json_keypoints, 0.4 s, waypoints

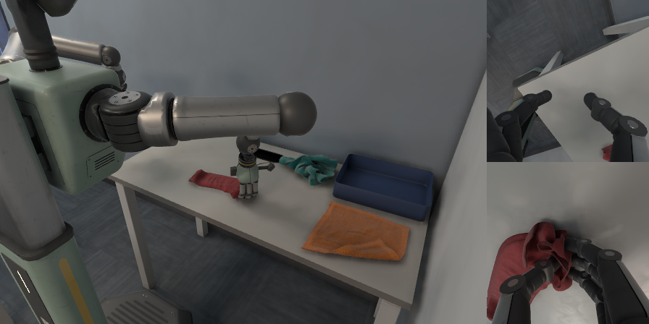R 461 -283 23, 13 12 -98, -69 -70 -18, 11, tips 0 -17 145, 23 3 146, 0 12 147, -23 4 147. L 457 303 134, 0 0 -100, 86 -51 0, 42, tips 0 31 145, 23 -103 129, 0 -29 147, -23 -103 129. Base. Camera -344 -773 726, 73 45 -52, 52 -85 -1
{"right": {"points": [445.6, -297.6, 140.9, 471.9, -271.9, 25.6, 450.4, -293.7, 20.0], "thumb": [0.0, -17.3, 144.6], "index": [23.0, 3.1, 146.3], "middle": [0.0, 11.5, 146.7], "ring": [-23.0, 3.9, 146.7]}, "left": {"points": [456.1, 302.4, 254.5, 483.3, 287.0, 134.5, 429.9, 318.3, 134.4], "thumb": [0.0, 30.6, 145.0], "index": [23.0, -102.5, 128.9], "middle": [0.0, -29.0, 146.5], "ring": [-23.0, -102.5, 128.9]}, "base": [0.0, 0.0, 0.000]}

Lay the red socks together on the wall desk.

{"right": {"points": [447.6, -295.1, 140.1, 467.5, -275.3, 23.0, 453.6, -289.4, 20.0], "thumb": [0.0, -0.3, 138.0], "index": [23.0, -4.3, 142.3], "middle": [0.0, 1.5, 143.1], "ring": [-23.0, -4.6, 142.6]}, "left": {"points": [456.4, 303.0, 254.5, 483.7, 287.6, 134.6, 430.1, 319.0, 134.4], "thumb": [0.0, 30.8, 144.9], "index": [23.0, -102.3, 129.1], "middle": [0.0, -29.1, 146.4], "ring": [-23.0, -102.3, 129.1]}, "base": [-0.2, -0.4, 0.000]}
